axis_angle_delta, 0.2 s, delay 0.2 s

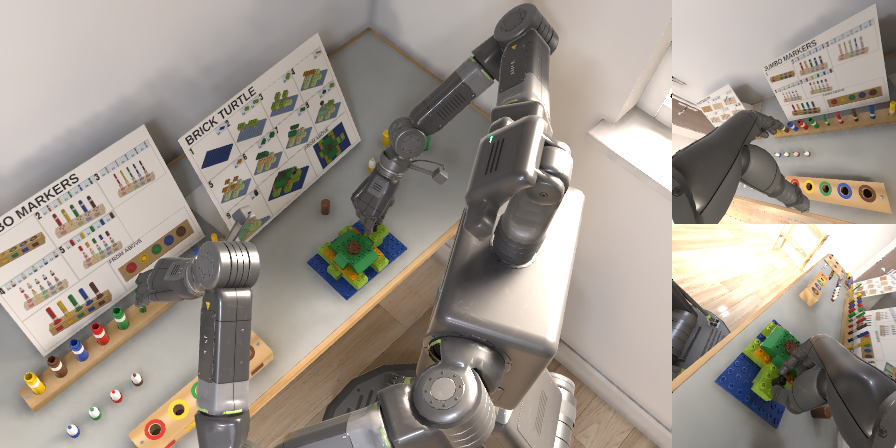R 240 -278 64, 1 0 -100, 34 94 0, 7, tips 16 32 124, 16 64 125, 7 45 63, -10 43 56, -22 42 51. L 469 135 336, 0 0 -100, -100 0 0, 96, tips 15 12 123, 21 -106 124, 4 -106 125, -13 -107 122, -28 -104 102. Base. Camera 93 596 1455, 14 -51 -85, -95 -32 4

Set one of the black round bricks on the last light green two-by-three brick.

right position: 0.0 0.0 -0.1; rotation: 0.67 -0.66 0.35 0.1; gripper: 1.5; thumb: 0.0 -0.7 0.1; index: 0.0 0.1 0.0; middle: 0.0 0.0 0.0; ring: 0.0 0.0 0.0; little: 0.1 -0.1 0.1
left position: 0.0 0.0 0.0
base: 0.0 0.0 0.0
